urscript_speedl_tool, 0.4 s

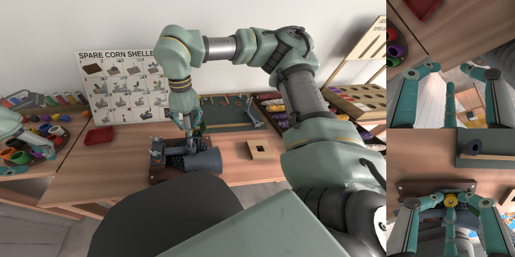R -15 329 307, 11 99 -8, 92 -13 -38, 33, tips 0 -25 147, 21 12 147, -21 12 147. L -386 281 163, -1 100 1, 99 1 11, 45, tips 0 30 146, 27 -15 147, -26 -16 146. Base. Head -22 47. Camera 429, 0 73 68, 100 0 0

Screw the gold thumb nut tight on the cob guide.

speedl(in_tool([0.002, 0.000, 0.001, 0.01, -0.02, -1.99]), a=5) # right
rq_move(197) # right
set_thumb([0.000, 0.000, 0.000]) # right
set_index([0.000, 0.000, 0.000]) # right
set_middle([0.000, 0.000, 0.000]) # right
speedl(in_tool([0.000, 0.000, 0.000, 0.00, 0.00, 0.00]), a=5) # left
rq_move(174) # left
set_thumb([0.000, 0.000, 0.000]) # left
set_index([0.000, 0.000, 0.000]) # left
set_middle([0.000, 0.000, 0.000]) # left
set_base([0.000, 0.000, 0.000])
set_head([0.00, 0.00])
